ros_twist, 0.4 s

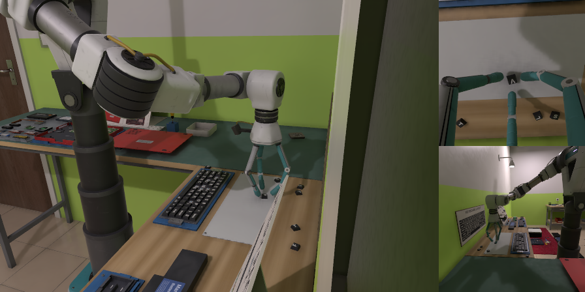R 540 -19 24, 0 0 -100, 61 79 0, 33, tips 0 -23 200, 20 12 199, -20 12 200. Base. Camera 628 -825 474, -24 90 -37, 97 25 -3

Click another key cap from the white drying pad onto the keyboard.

twist: {linear: {x: 0.002, y: 0.000, z: -0.036}, angular: {x: 0.00, y: 0.00, z: 0.04}}
gripper: {position: 0.016}
thumb: {thumb_x: 0.000, thumb_y: 0.020, thumb_z: 0.001}
index: {index_x: -0.022, index_y: -0.013, index_z: 0.002}
middle: {middle_x: 0.019, middle_y: -0.012, middle_z: 0.000}
cmd_vel: {linear: {x: 0.000, y: 0.000}, angular: {z: 0.000}}
